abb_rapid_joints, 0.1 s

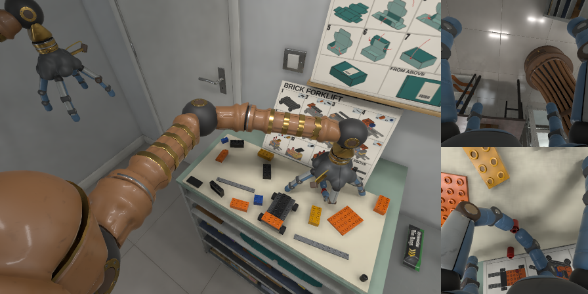R joints 30 81 94 91 99 87 82, 264 -873 33, 0 1 -100, 92 -40 0, 11, tips 0 -16 163, 126 0 172, 0 15 163, -126 0 172. L joints 3 104 -85 64 -80 101 -28, 745 -119 335, 0 0 -100, 0 -100 0, 195, tips 0 110 179, 110 0 179, 0 -110 179, -110 0 179. Torso joints 307. Base. Camera -73 -448 748, 69 -14 -71, -29 -95 -9
T_ROB_R: MoveAbsJ [30.4,81.1,94.0,90.9,99.3,86.6,81.5], vmax, fine, tool0;
T_ROB_R: g_MoveTo 11.4;
T_ROB_R: Set_thumb [0.0,-15.5,162.8];
T_ROB_R: Set_index [126.0,0.0,172.0];
T_ROB_R: Set_middle [-0.1,15.4,162.7];
T_ROB_R: Set_ring [-126.2,0.0,171.8];
T_ROB_L: MoveAbsJ [3.1,104.0,-84.8,63.7,-79.7,100.6,-27.8], vmax, fine, tool0;
T_ROB_L: g_MoveTo 195.4;
T_ROB_L: Set_thumb [0.0,109.8,178.8];
T_ROB_L: Set_index [109.8,0.0,178.8];
T_ROB_L: Set_middle [0.0,-109.8,178.8];
T_ROB_L: Set_ring [-109.9,0.0,178.8];
Set_torso [307.4];
Set_base [0.0,0.0,0.0];

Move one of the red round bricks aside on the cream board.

T_ROB_R: MoveAbsJ [30.3,80.7,94.4,90.8,99.9,85.9,81.6], vmax, fine, tool0;
T_ROB_R: g_MoveTo 0.0;
T_ROB_R: Set_thumb [0.0,-13.6,161.3];
T_ROB_R: Set_index [126.9,0.0,171.8];
T_ROB_R: Set_middle [-0.1,12.6,160.4];
T_ROB_R: Set_ring [-126.8,0.0,171.3];
Set_base [0.1,-0.1,0.0];
